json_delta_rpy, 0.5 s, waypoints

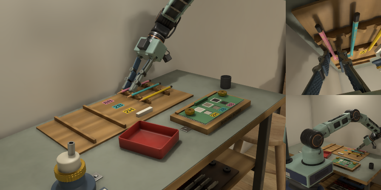R 662 35 30, 0 71 -71, -100 1 1, 22. Base. Camera -62 663 396, 67 -63 -39, -70 -71 -6

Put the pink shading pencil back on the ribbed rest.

{"arm": {"position": {"x": -13.8, "y": -21.8, "z": 40.9}, "grip": 0.45}, "base": {"forward": -0.1, "left": -0.1, "turn_left": 0.0}}
